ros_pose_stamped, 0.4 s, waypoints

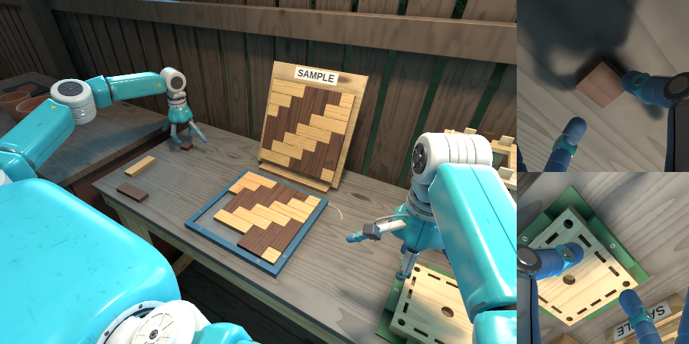R 392 -468 150, 0 1 -100, 100 8 0, 43, tips 0 -28 123, 93 0 112, 0 28 123, -94 0 110. L 624 312 46, -1 -1 -100, 100 8 -1, 43, tips 0 28 123, 96 0 109, 0 -28 123, -96 0 109. Base. Camera 4 -444 588, 65 46 -60, 55 -83 -4
right_pose: {position: {x: 0.3919, y: -0.4684, z: 0.1498}, orientation: {x: -0.679, y: -0.734, z: -0.002, w: 0.002}}
right_gripper: {position: 0.0427}
right_thumb: {thumb_x: 0.0000, thumb_y: -0.0282, thumb_z: 0.1233}
right_index: {index_x: 0.0928, index_y: 0.0000, index_z: 0.1116}
right_middle: {middle_x: 0.0000, middle_y: 0.0279, middle_z: 0.1230}
right_ring: {ring_x: -0.0945, ring_y: 0.0000, ring_z: 0.1101}
left_pose: {position: {x: 0.6237, y: 0.3115, z: 0.0462}, orientation: {x: -0.680, y: -0.734, z: 0.006, w: 0.002}}
left_gripper: {position: 0.0427}
left_thumb: {thumb_x: 0.0000, thumb_y: 0.0279, thumb_z: 0.1232}
left_index: {index_x: 0.0958, index_y: 0.0000, index_z: 0.1087}
left_middle: {middle_x: 0.0000, middle_y: -0.0282, middle_z: 0.1234}
left_ring: {ring_x: -0.0961, ring_y: 0.0000, ring_z: 0.1087}
base: {forward: 0.0000, left: 0.0000, turn_left: 0.000}

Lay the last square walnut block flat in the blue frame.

right_pose: {position: {x: 0.3910, y: -0.4686, z: 0.1499}, orientation: {x: -0.679, y: -0.734, z: -0.002, w: 0.002}}
right_gripper: {position: 0.0433}
right_thumb: {thumb_x: 0.0000, thumb_y: -0.0278, thumb_z: 0.1232}
right_index: {index_x: 0.0963, index_y: 0.0000, index_z: 0.1083}
right_middle: {middle_x: 0.0000, middle_y: 0.0284, middle_z: 0.1233}
right_ring: {ring_x: -0.0967, ring_y: 0.0000, ring_z: 0.1080}
left_pose: {position: {x: 0.6237, y: 0.3115, z: 0.0202}, orientation: {x: -0.679, y: -0.734, z: 0.005, w: 0.002}}
left_gripper: {position: 0.0360}
left_thumb: {thumb_x: 0.0000, thumb_y: 0.0239, thumb_z: 0.1222}
left_index: {index_x: 0.0957, index_y: 0.0000, index_z: 0.1088}
left_middle: {middle_x: 0.0000, middle_y: -0.0222, middle_z: 0.1214}
left_ring: {ring_x: -0.0952, ring_y: 0.0000, ring_z: 0.1095}
base: {forward: 0.0002, left: 0.0000, turn_left: 0.000}
